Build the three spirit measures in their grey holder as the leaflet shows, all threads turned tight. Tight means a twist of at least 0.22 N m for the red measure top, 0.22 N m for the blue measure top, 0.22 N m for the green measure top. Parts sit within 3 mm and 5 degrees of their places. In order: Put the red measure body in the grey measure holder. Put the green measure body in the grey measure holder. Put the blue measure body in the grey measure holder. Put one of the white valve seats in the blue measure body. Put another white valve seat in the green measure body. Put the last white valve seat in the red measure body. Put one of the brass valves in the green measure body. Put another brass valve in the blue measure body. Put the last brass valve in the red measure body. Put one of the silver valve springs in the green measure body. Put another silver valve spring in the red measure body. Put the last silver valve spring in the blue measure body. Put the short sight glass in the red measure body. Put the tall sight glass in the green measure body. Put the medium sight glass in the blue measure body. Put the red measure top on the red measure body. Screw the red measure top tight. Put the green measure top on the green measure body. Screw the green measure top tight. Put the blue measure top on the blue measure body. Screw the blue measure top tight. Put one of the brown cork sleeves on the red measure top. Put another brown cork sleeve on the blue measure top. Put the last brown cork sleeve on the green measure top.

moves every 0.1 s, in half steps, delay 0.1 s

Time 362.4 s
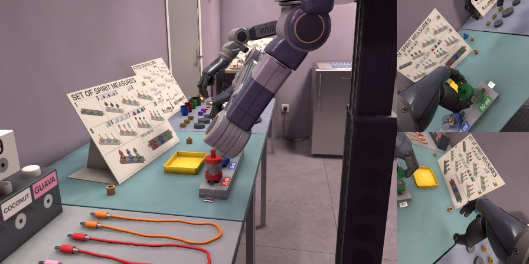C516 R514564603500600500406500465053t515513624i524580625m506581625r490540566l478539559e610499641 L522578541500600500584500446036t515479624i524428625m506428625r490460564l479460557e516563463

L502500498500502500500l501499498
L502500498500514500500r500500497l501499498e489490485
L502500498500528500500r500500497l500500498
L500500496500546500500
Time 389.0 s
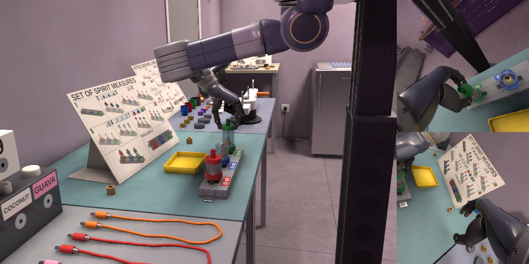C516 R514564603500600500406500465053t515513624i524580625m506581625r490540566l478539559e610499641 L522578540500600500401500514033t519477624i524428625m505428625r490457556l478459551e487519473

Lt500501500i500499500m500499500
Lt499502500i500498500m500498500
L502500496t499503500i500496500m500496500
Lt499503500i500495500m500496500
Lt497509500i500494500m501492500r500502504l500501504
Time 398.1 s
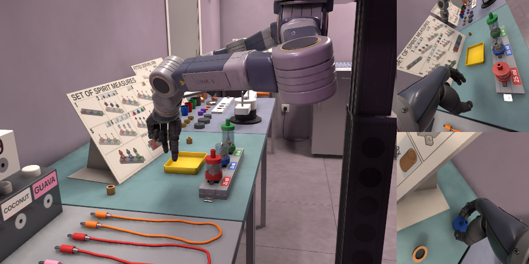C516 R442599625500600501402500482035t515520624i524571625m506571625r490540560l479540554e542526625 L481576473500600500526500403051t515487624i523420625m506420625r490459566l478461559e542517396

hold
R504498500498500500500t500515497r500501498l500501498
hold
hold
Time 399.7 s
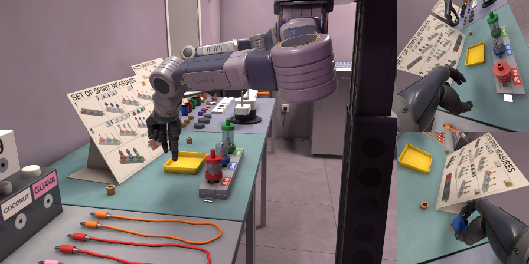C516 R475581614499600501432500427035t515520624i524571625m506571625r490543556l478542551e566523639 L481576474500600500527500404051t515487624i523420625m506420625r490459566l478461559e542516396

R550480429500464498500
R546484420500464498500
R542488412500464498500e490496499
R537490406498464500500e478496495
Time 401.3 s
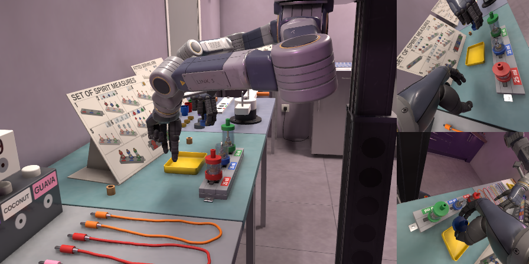C516 R507573535500600500538500407035t515520624i524571625m506571625r490543556l478542551e536521622 L481576473500600500527500404051t515487624i523420625m506420625r490459566l478461559e542516396

R528498430498466500500e449498445
R528498430500466500500
R529502434500466500500
R525508441498468500500
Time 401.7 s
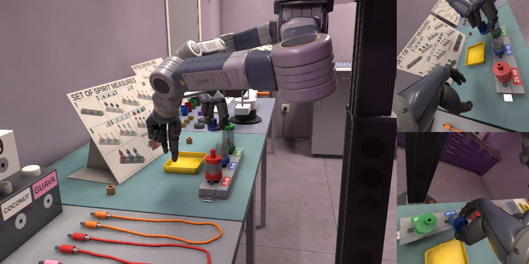C516 R512573521500600500558500419035t515520624i524571625m506571625r490543556l478542551e527520612 L481576473500600500527500404051t515487624i523420625m506420625r490459566l478461559e542516396

R520512455498476500500
R513516473500484500500
R507514490500492502500
R504510498
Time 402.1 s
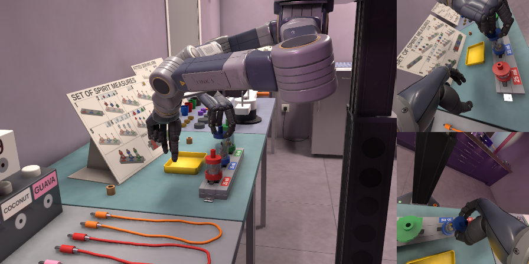C516 R515576512500600500571500430035t515520624i524571625m506571625r490543556l478542551e521523600 L481576473500600500527500404051t515487624i523420625m506420625r490459566l478461559e542516396

R504508502e498498496
hold
R502502502
hold
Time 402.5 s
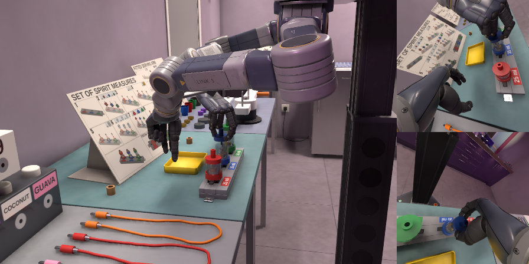C516 R515578512500600500571500430035t515520624i524571625m506571625r490543556l478542551e521523600 L481576473500600500527500404051t515487624i523420625m506420625r490459566l478461559e542516396

hold
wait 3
R502498504
hold
hold
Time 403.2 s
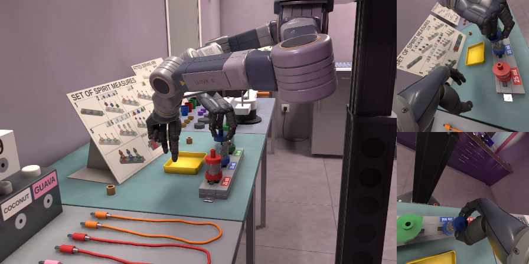C516 R515578513500600500571500429035t515520624i524571625m506571625r490543556l478542551e521523600 L481576473500600500527500404051t515487624i523420625m506420625r490459566l478461559e542516396

hold
R504500502
R506502504
R506504504
R504506502t502516497i499493499
R502506502
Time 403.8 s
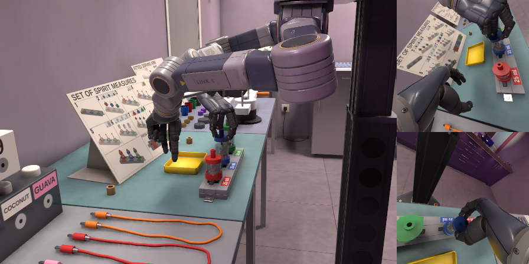C516 R516578513500600500571500429035t515520624i524571625m506571625r490543556l478542551e521523601 L481576473500600500527500404051t515487624i523420625m506420625r490459566l478461559e542516396

R502504502
R502504502
R502504502
R502506502
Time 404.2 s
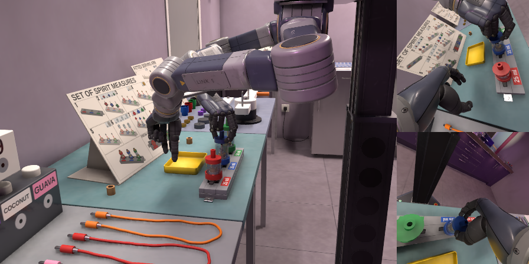C516 R516580513500600500571500429036t515520624i524571625m506571625r490543556l478542551e521524601 L481576473500600500527500404051t515487624i523420625m506420625r490459566l478461559e542516396

R502506502
R502504500
hold
R504500502
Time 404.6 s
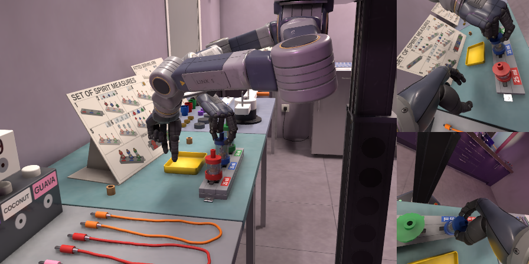C516 R515581513500600500571500429036t515520624i524571625m506571625r490543556l478542551e522524600 L481576473500600500527500404051t515487624i523420625m506420625r490459566l478461559e542516396

hold
R502500502
hold
Rt500516496
hold
R502500502500506500500
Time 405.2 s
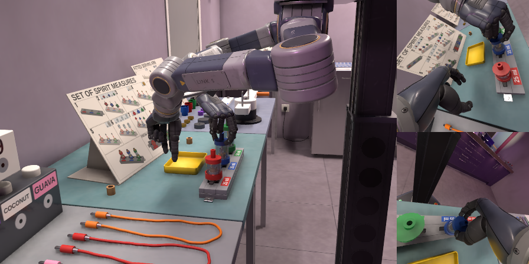C516 R515581513500600500571500429036t515520624i524571625m506571625r490543556l478542551e522525601 L481576473500600500527500404051t515487624i523420625m506420625r490459566l478461559e542516396

R502498502500520500500
R504498502500536500500e513498527
R504500502500552500500
R502500502500560500500
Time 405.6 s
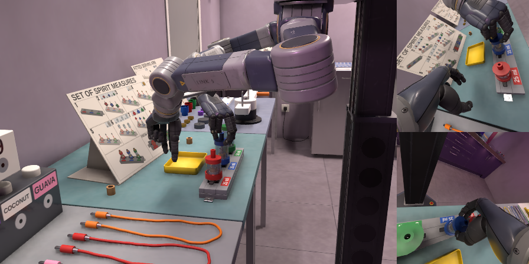C516 R516581513500600500550500413035t514520624i524571625m506571626r490543556l478542551e525525606 L481576473500600500527500404051t515487624i523420625m506420625r490459566l478461559e542516396

R502500502500564500500e522490539
R502500502500564500500t503517497i499492498m500491497
R502500502500562502500
R502500504500564502500
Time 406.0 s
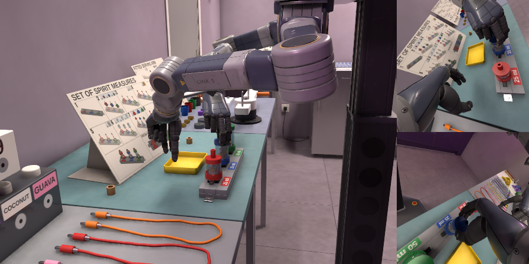C516 R515581513500600500504500400035t514520624i524571625m506571625r490543556l478542551e529522614 L481576473500600500527500404051t515487624i523420625m506420625r490459566l478461559e542516396

R502500504500564500500
R502500502500562500500
R502500502502564500500
R502500502502564500500
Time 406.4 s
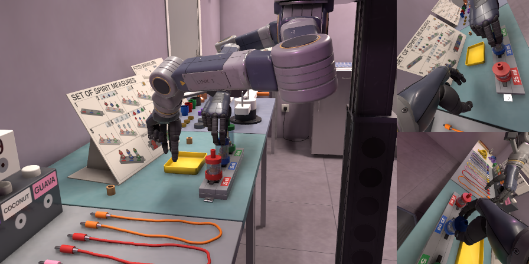C516 R515581513500600500463500407035t515520624i524571625m507571625r490543556l478542551e531524616 L481576473500600500527500404051t515487624i523420625m506420625r490459566l478461559e542516396

R502500502500564500500
R502500502500564500500e502554464
R502500502502564500500
R502500502502564500500
